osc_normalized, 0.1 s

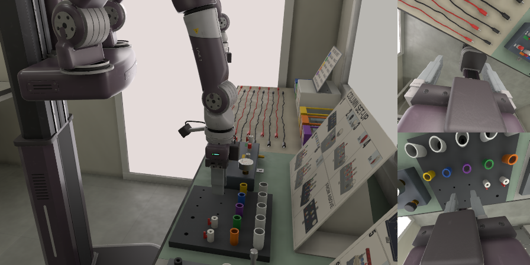R 382 -346 870, 1 1 -100, -29 -96 -1, 32. L 444 219 984, 0 0 -100, 0 -100 0, 94. Base. Camera 294 -1039 1297, 5 92 -38, 100 -6 -1

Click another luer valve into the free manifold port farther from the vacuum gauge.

[-0.030, -0.101, -0.023, 0.000, 0.000, 0.000, 0.32, 0.000, 0.000, 0.000, 0.000, 0.000, 0.000, -1.00, 0.000, 0.000, 0.000]
